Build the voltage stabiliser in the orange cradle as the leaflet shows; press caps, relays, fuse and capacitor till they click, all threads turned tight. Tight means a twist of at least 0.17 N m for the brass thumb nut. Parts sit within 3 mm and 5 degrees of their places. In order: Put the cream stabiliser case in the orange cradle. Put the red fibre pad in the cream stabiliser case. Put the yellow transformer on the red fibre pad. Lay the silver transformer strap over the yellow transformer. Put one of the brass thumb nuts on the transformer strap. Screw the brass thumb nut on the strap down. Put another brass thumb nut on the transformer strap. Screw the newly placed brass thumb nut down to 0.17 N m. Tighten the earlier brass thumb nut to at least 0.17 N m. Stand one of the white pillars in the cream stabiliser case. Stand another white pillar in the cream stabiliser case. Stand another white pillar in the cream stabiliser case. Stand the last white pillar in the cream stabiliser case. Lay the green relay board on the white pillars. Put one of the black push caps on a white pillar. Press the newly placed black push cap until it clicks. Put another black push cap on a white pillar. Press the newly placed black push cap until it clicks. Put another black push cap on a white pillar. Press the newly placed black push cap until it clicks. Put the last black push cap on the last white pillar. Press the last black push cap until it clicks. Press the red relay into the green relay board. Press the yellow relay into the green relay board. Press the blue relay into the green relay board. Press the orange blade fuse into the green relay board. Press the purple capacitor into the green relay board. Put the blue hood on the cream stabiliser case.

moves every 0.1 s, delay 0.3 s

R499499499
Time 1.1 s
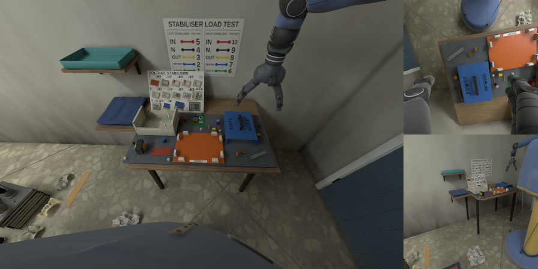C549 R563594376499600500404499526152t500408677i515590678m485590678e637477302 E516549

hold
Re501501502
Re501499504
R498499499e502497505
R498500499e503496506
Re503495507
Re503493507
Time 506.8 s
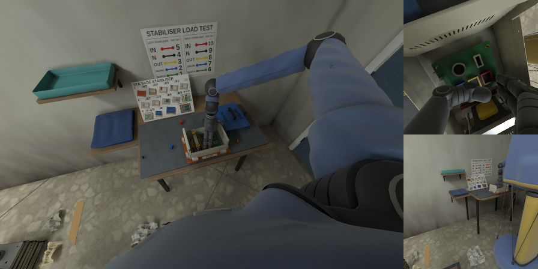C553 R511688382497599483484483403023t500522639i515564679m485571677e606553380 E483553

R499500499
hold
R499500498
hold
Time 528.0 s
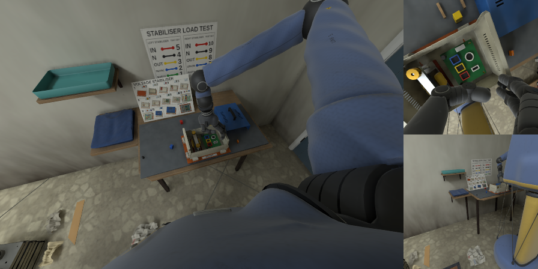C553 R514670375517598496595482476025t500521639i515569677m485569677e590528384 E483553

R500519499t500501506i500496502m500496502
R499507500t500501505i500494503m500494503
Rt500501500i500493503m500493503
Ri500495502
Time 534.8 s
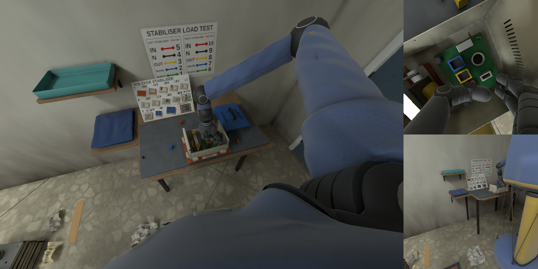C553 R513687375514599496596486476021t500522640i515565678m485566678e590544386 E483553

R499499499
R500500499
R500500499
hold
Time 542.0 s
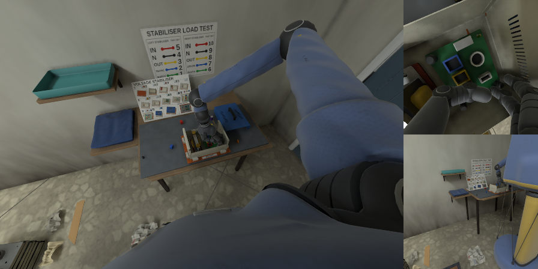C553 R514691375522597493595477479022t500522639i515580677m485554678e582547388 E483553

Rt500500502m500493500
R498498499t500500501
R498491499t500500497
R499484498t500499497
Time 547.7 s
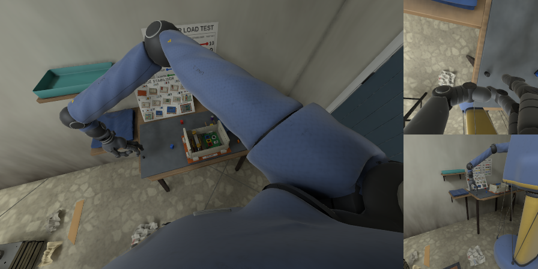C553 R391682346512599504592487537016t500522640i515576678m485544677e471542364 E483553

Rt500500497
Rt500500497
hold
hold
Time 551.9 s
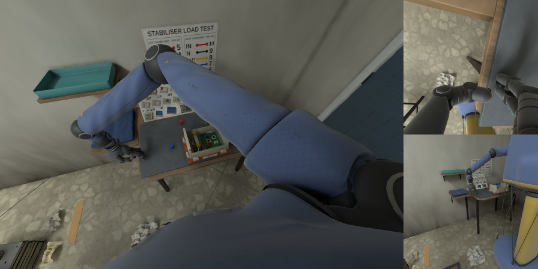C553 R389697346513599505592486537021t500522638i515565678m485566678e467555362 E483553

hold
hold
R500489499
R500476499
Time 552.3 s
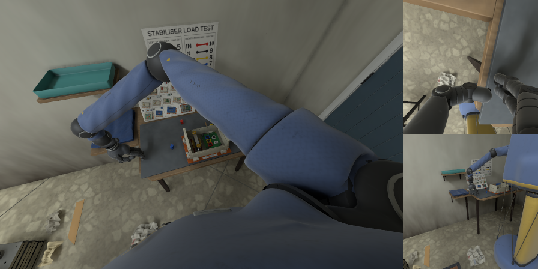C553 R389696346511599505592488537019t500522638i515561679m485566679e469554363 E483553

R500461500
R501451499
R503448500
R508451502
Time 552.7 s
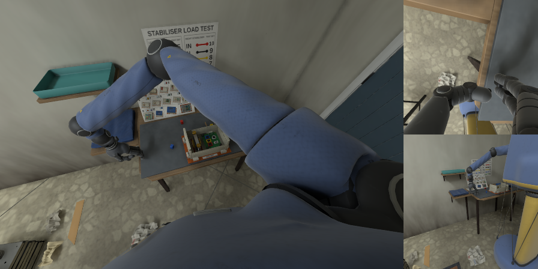C553 R389691346511599505592488537019t500522638i515561679m485566679e470551364 E483553

R515459504499498499500
R524468507499497499500
R535479511500496499500
R544487513500495499500e533474514
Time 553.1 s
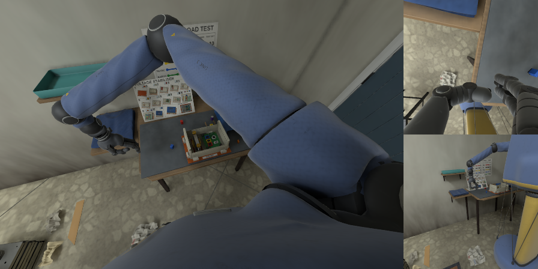C553 R390671346510599505592489537019t500522638i515561679m485566679e474537366 E483553

R551493515500493499500e535468512
R554497516500493499500e539476514
R556499517499493499500e546487518
R555500516499493499500e546492517
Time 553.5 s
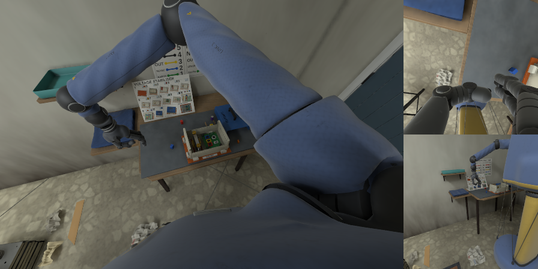C553 R404661350510599506590488543019t500521638i515561679m485566679e487526372 E483553

R554499516500493499500e550500518
R553498516500493499500e554502518
R554499516500494499500e552499514
R553499516500494499500e550494510
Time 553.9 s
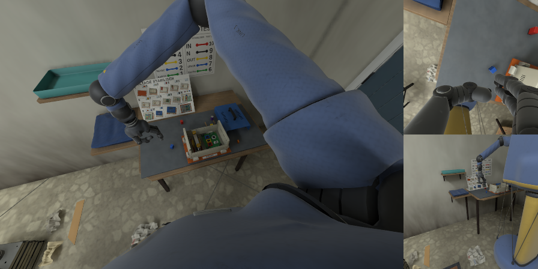C553 R427660358510599507584488552019t500522638i515561679m485566679e505518378 E483553

R554499516500493499500e552494508
R553499516500493499500e552495506
R554499516500493499500e553495504
R553498516500493499500e552495501
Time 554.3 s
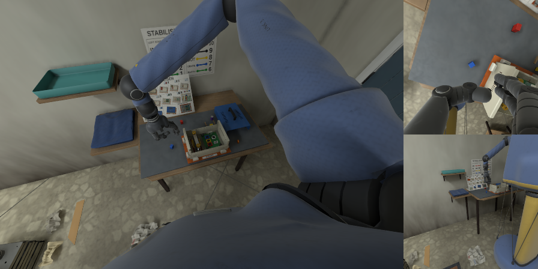C553 R450660365509599508579488560019t500522638i515561679m485566679e527516384 E483553

R554498516500493499500e555495499
R554499515500493499500
R553499516500494499500
R552503515500494499500
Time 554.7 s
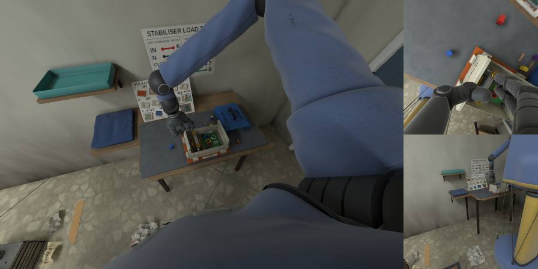C553 R472660372509599509572487568019t500521638i515561679m485566679e550513386 E483553

R547510514500494499500e562526497
R542517512500494499500e559541498
R534527510501496499500e546542498
R523532507501497500500e531544499
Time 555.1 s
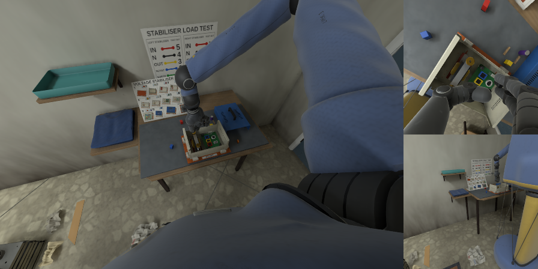C553 R495661379508599510565487575019t500522638i515561679m485566679e574513384 E483553

R513535503e518541501
R507533501
R502527499
R500517499501500500500
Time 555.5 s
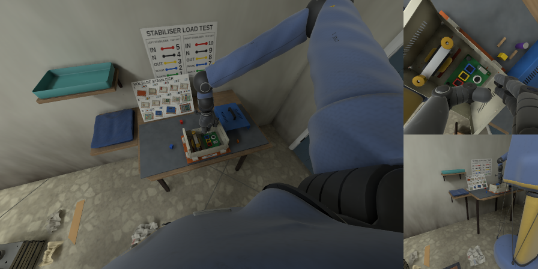C553 R510671384508599510559487579019t500522638i515561679m485566679e593530383 E483553

R500508498
hold
hold
R499498499
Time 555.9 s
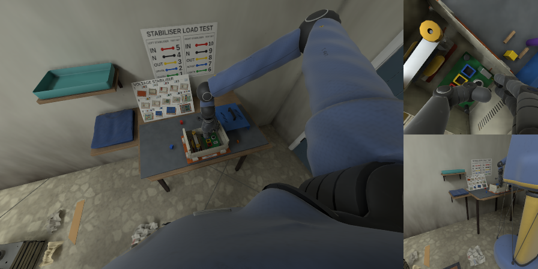C553 R512684384508599511559487580019t500522638i515561679m485566679e594540384 E483553

hold
hold
R498499499
R498498499
hold
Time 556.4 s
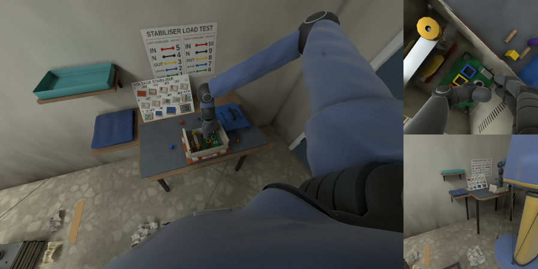C553 R512685384508599511559486580019t500522638i515561679m485566679e594541384 E483553

hold
hold
hold
hold
hold
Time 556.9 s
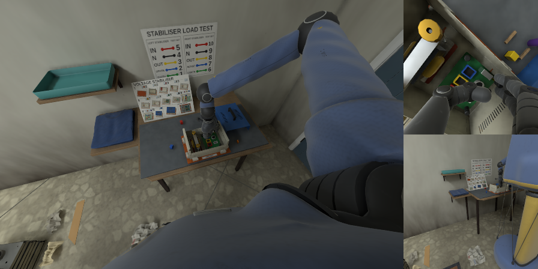C553 R512684384508599511559486580019t500522638i515561679m485566679e594541384 E483553

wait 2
R499499498
R499501498501499500500
R499503498
R499503498
R499502499
R500501499
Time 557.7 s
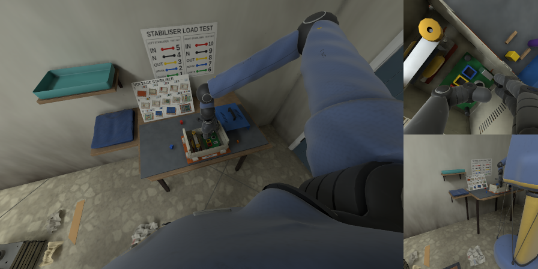C553 R512685384508599512558486580019t500522638i515561679m485566679e594541384 E483553

R500501499
R499501498
R499502498
R499503499
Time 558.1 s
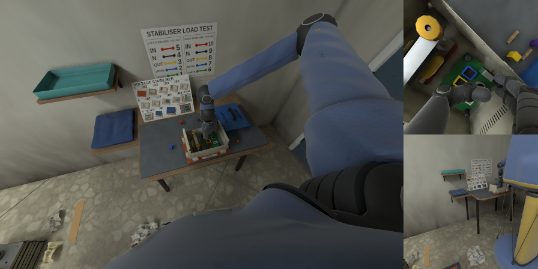C553 R512686384508599512558486580019t500522638i515561679m485566679e593542385 E483553

R500504499
R499504499
R499504499
hold
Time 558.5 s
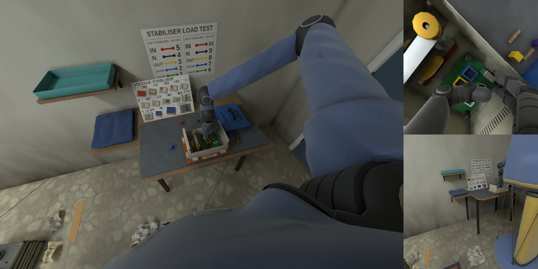C553 R512688384508599512558486580019t500522638i515561679m485566679e593543385 E483553

R499497499
Rt500500502i500507499m500501499
Rt500499500i500512499
Rt500500499i500516498
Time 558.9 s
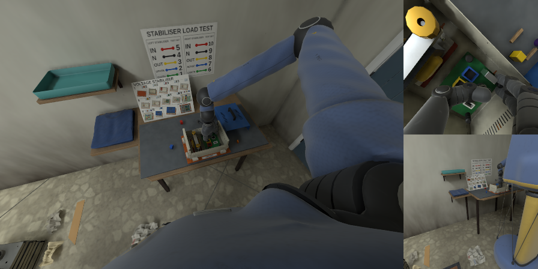C553 R512689384508599512559486580020t500521638i515561679m485566679e592544385 E483553

Ri500516497
Rm500498500
Rt500500501i500512498m500485501
Ri500506500m500483501
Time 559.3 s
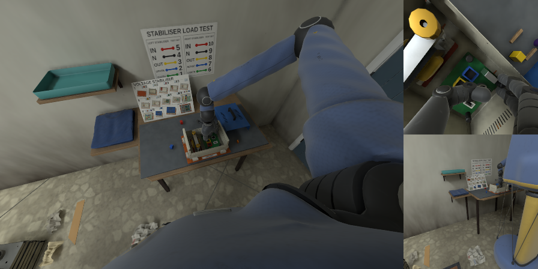C553 R512689384508599512559486580025t500521638i515570678m485568677e593544385 E483553

Rt500500502i500500502
Rt500500502i500496503
Rt500500504i500491504
Ri500488503
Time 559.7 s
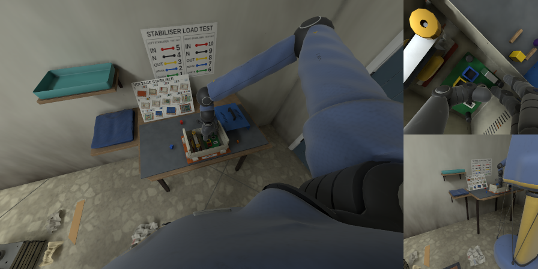C553 R512689384508599512559486580023t500522639i515581677m485554678e593544385 E483553

Rt500500498i500496500
Rt500500497i500502498
Ri500506498
Rt500500499
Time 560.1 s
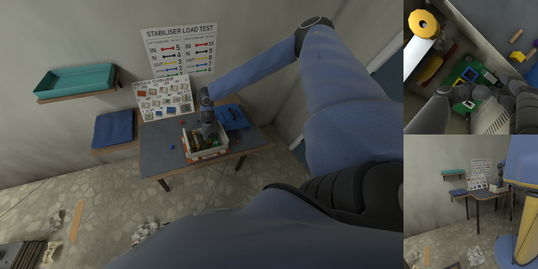C553 R512689384508599512558486580016t500522643i515571681m485550678e593544385 E483553

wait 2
Rt500500501
hold
Rt500500502
R500499499t500500502
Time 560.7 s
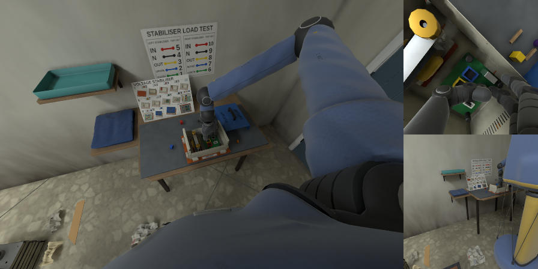C553 R512689384508599512558486580019t500522640i515576679m485550678e593544385 E483553

Rt500500501
Rt500500498
hold
Rt500500498
hold
R500493498
R500484498500500499500
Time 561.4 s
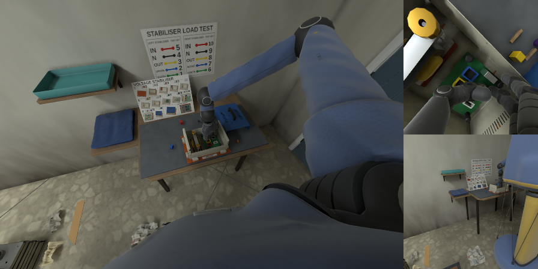C553 R512689384508599512558486580019t500522639i515576679m485550678e593544385 E483553

R501483496499498498500t500500501
R503489491496495495500t500500502
R506495488494492493500t500500502
R507499487493491492500t500500502
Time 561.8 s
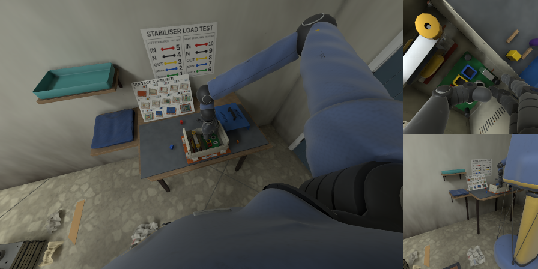C553 R512685384509599512558485580018t500522639i515576679m485550678e593542384 E483553

R505502489495494493500t500500501
R501505493t500500498
R499506496500499499500
R498506496
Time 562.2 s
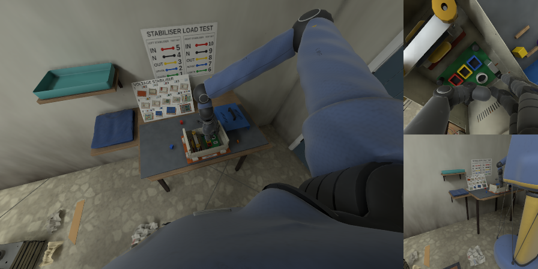C553 R515684379517598505547488587019t500522642i515576679m485550678e589540386 E483553

R498506496t500499499i500499500
R498508496i500496500
R499507497i500492501
Rt500500501i500487503
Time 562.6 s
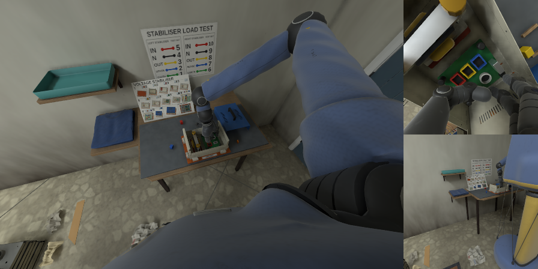C553 R515686378519598506546486588020t500522639i515580677m485550678e586541387 E483553

Ri500485504
Rt500501502i500486504
Rt500500502i500487504
R500500498i500488504
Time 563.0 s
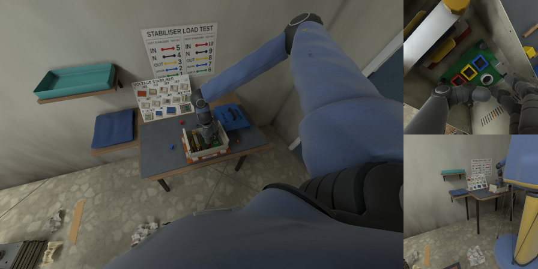C553 R515688378519598507546484587022t500521639i515582676m485550678e584542387 E483553

R500496500t500500498i500489504
R501493501t500500497i500489504
R501490501i500488504
R500488500i500490503
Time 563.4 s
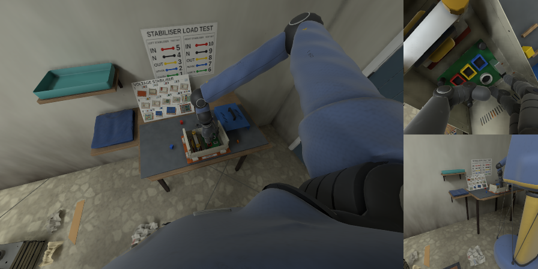C553 R515687378519598507546484587021t500521642i515579677m485550678e584542387 E483553

R499487499i500496500e505491498
R499490499t500500501i500505498
Ri500508497
Rt500500502i500507498
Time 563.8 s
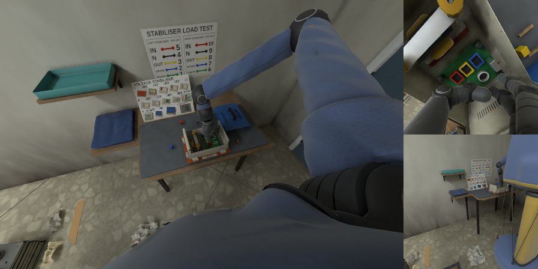C553 R515683378518598505546487588015t500522639i515568681m485550678e587540386 E483553

Rt500500502i500504499
R500498499t500495509i500500499m500498499
R500489499t500454534i500491500m500490500
R499477499t500445534i500489500m500488500
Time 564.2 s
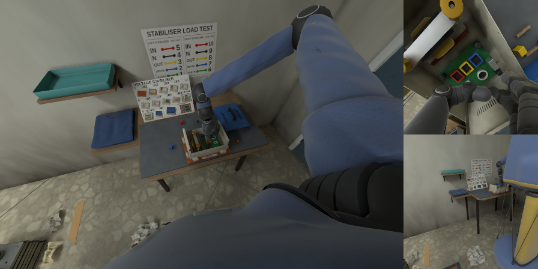C553 R515682379518598505546487588018t500522640i515575679m485550678e587537386 E483553

R498466500500502500500t500443523i500488500m500488500
R496460502500504500500t500442506i500488500m500495500
R492463505500509500500t500461500i500488500m500495500e503479496
R487472510500514500500t500487497i500488500m500496500e497484498
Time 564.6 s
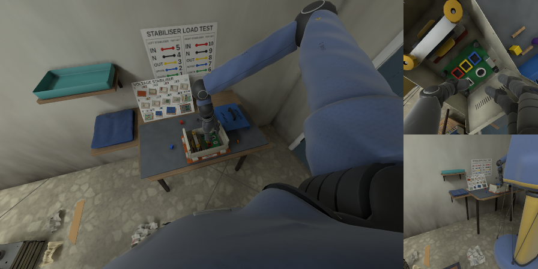C553 R515676379518598505546487588054t500477674i515566678m485541678e588535385 E483553

R478482518500523501500t500511498i500488500e491493501
R471492524500531502500t500516499i500488500
R465496530501539503500t500513500i500488500
R462499532501543503500t500512500i500488500e480510507
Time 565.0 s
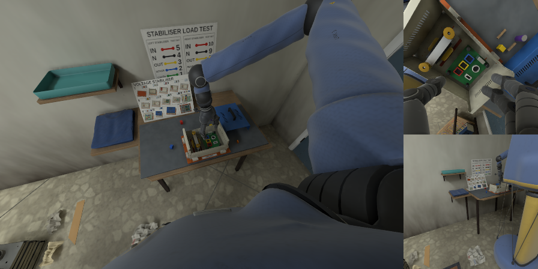C553 R511662382517598502560488579084t500436677i515552678m485535678e589525384 E483553

R460499533502546503500t500512500i500495500e473500506
R458498535504547502500t500512500i500495500e473502506
R458498534504547502500t500503499i500496499m500497499e477513506
R460498533504546502500t500501500i500499500m500499500e479519506
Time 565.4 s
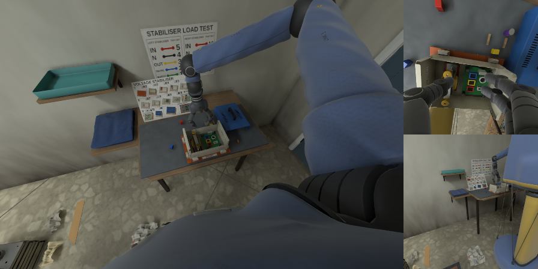C553 R497661395512599493594490532059t500454677i515538678m485534678e582528386 E483553

R460499534505547501500t500502500i500498500m500498500e478520506
R460500534505546501500t500511499i500493499m500494499e472522506
R463505530505541500500t500504500i500499500m500501500e473521505
R468512525504535500500e472523504
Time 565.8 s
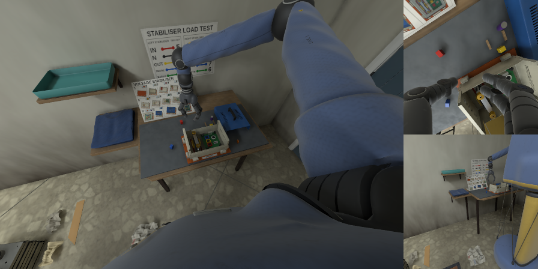C553 R480661410505600492593492464050t500461676i515535678m485532678e571531388 E483553

R475523519503528500500
R481534514503522500500i500501500
R487539509503514500500
R493539504502508500500
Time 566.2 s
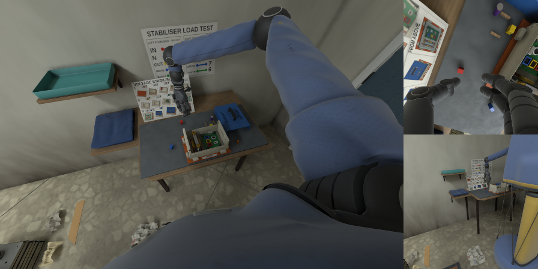C553 R465665423502600494558494419043t500466676i515533678m485532678e559539390 E483553

R498531501
R499522499
R499510499
R500503498501500500500
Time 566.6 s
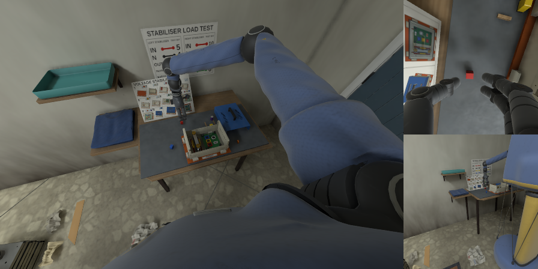C553 R461681427501600495541495409045t500466676i515533678m485533678e551551391 E483553

hold
hold
R499499499t500501500i500499500m500499500
Rt500504500i500495500m500496500
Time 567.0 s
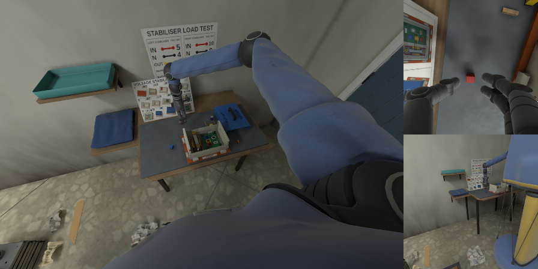C553 R461685427501600496541496409045t500466676i515533678m485533678e550555391 E483553

hold
Rt500504500i500496500m500496500
Rt500503500
Rt500500501m500500501
Rt500502500i500498500m500498500
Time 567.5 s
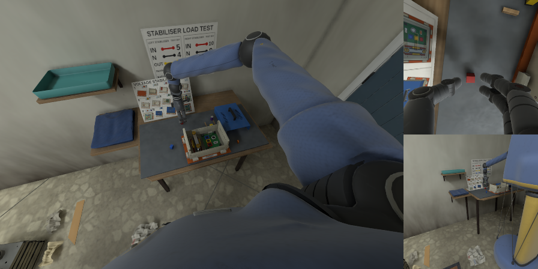C553 R461685427501600496541496409037t500469676i515529678m485529678e550556391 E483553

Rt500501500i500499500m500499500
Rt500501500
Ri500501500
Rt500499500
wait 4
R499506498501499500500
R499513498501498499500
R499516498500498499500
R498512499500499500500
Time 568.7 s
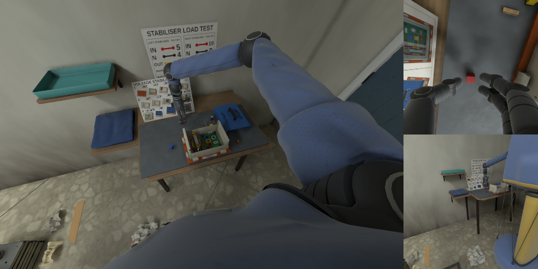C553 R461685427501600496541496409034t500471677i515528678m485528678e550555391 E483553

R500507499
hold
hold
hold
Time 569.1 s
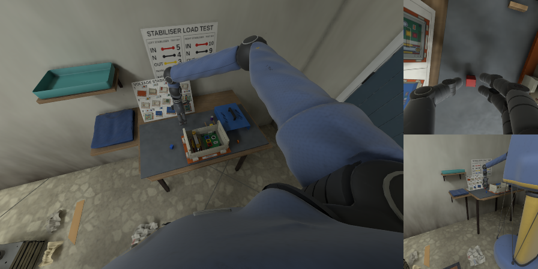C553 R460691427502600497543496410034t500471677i515528678m485528678e548559390 E483553

Rt500504500i500496500m500496500
Rt500505500m500495500
Rt500505500i500496500m500495500
Rt500505500i500496500m500495500
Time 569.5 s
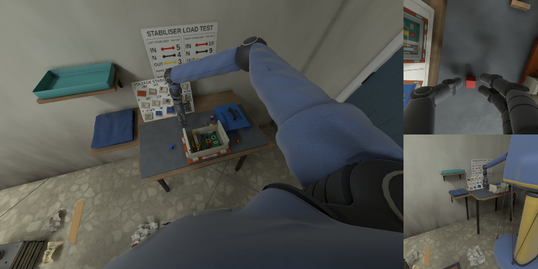C553 R460692427502600497543496410034t500471677i515528678m485527678e548559391 E483553

Rt500505500i500496500m500495500
Rt500505500i500496500m500495500
Rt500505500i500496500m500495500
Rt500499500i500496500m500499500
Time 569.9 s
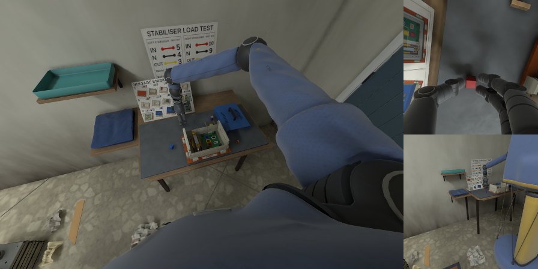C553 R460692427502600497543496410022t500477677i515523678m485521678e548559390 E483553

Ri500496500m500500499
Rt500502499i500501500m500498499
Rt500507498i500500499m500496499
hold
